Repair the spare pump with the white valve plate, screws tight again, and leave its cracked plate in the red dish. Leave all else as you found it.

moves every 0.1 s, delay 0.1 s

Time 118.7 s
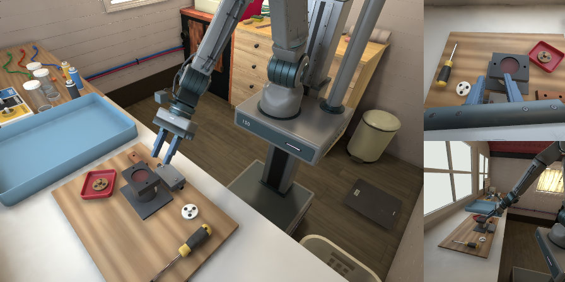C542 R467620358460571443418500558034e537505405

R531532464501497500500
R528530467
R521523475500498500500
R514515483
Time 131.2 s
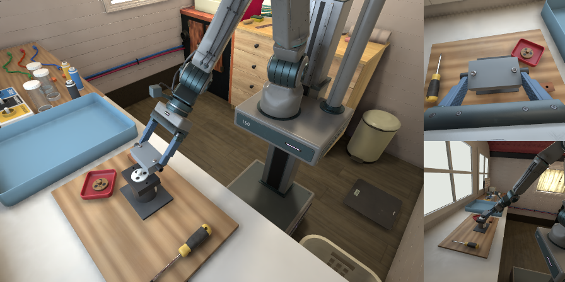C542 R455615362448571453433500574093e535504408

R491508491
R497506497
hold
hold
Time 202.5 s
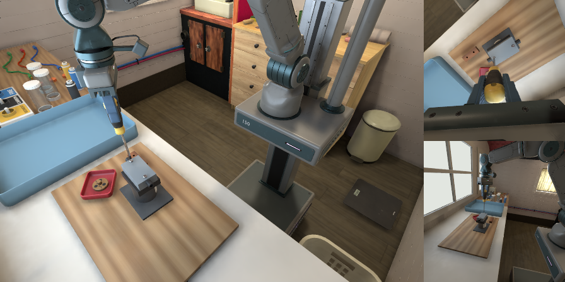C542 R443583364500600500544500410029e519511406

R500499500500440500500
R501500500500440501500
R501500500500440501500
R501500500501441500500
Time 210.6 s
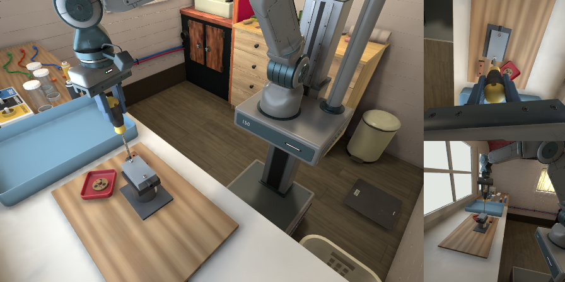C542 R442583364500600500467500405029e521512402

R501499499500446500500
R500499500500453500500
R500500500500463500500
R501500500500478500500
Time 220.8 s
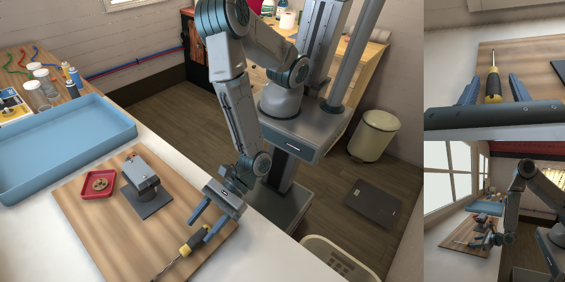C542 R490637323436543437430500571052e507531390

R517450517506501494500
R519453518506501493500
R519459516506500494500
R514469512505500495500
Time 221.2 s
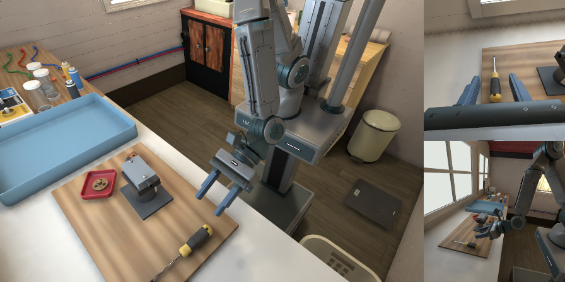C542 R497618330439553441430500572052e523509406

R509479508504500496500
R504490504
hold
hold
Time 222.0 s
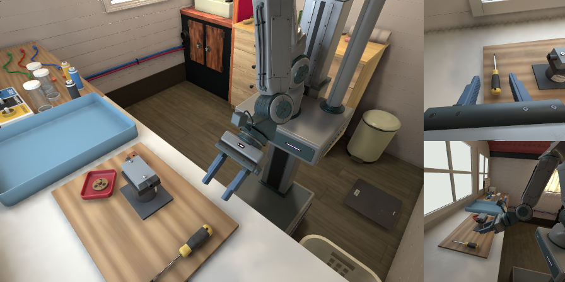C542 R499612332441558443430500572052e531504412

hold
hold
hold
hold
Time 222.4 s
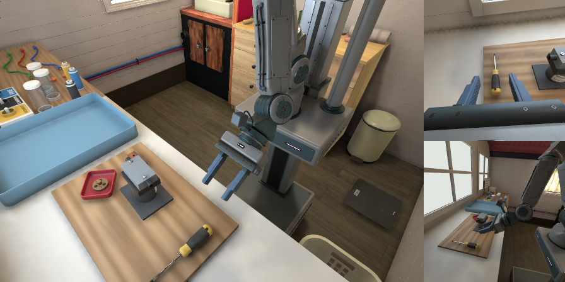C542 R499612332441558443430500572052e531504412

done
